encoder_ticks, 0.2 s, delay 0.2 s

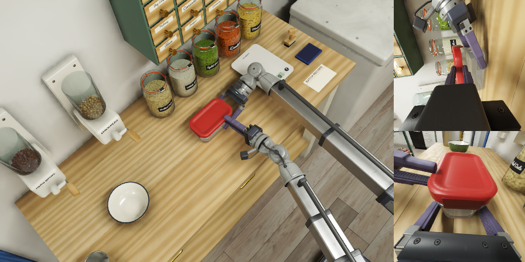R joints 7 234 237 65 -95 88, 923 -67 18, 3 91 -42, 100 -3 0, 77. L joints -22 113 113 -68 -23 -21, 866 -64 82, 99 0 -15, -15 1 -99, 16. Torso joints 529. Camera 396 427 1262, 39 -28 -88, -71 -70 -9
2132,234,237,2790,968,3044,77,1799,113,113,1276,1782,1811,16,529

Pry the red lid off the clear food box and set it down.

2132,234,237,2790,967,3045,80,1808,110,110,1239,1791,1845,11,529
